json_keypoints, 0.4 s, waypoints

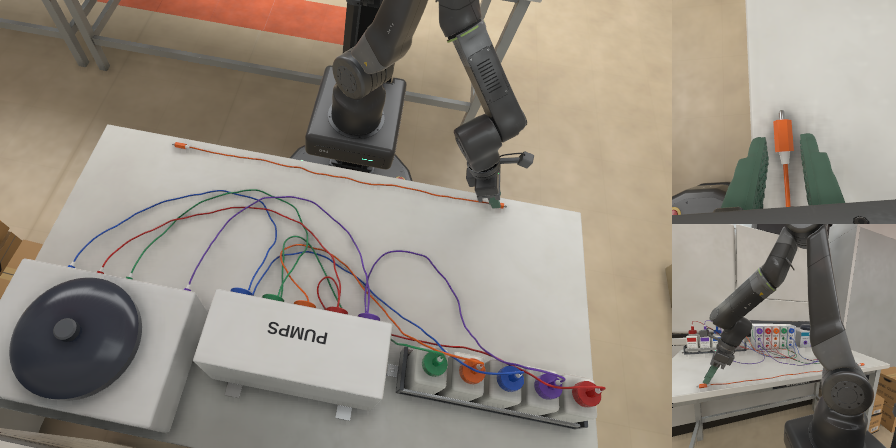R 321 378 35, -1 50 -87, 100 2 0, 24. Base. Camera 967 61 972, -46 -4 -89, -20 98 6
{"arm": {"points": [321.4, 318.5, 139.6, 298.8, 377.7, 35.3, 342.8, 378.5, 35.5]}, "base": [0.0, 0.0, 0.000]}

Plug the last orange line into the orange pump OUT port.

{"arm": {"points": [321.5, 328.8, 122.2, 299.1, 388.2, 18.0, 343.0, 389.0, 18.2]}, "base": [-0.1, 0.0, 0.000]}
